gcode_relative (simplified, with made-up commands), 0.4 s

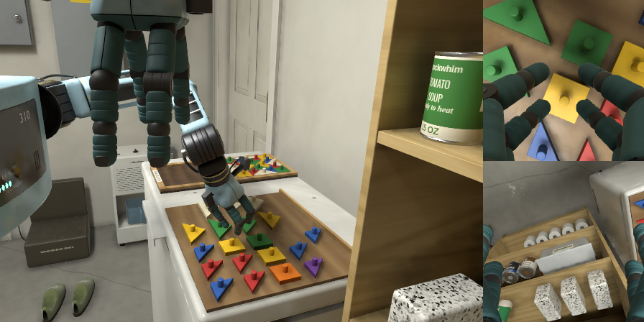R 406 -268 398, 0 0 -100, 0 100 0, 112, tips 19 -66 131, 19 66 131, -19 66 131, -19 -66 131. L 493 161 74, 31 29 -91, 67 -74 0, 23, tips 19 19 131, 19 -19 131, -19 -20 131, -19 20 131. Base. Camera 474 -575 473, 4 95 -32, 100 -3 2

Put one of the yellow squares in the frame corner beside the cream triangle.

T2 G91 G1 X0.4 Y-0.5 Z-26.4 A0.0 B0.0 C0.0 S22.7
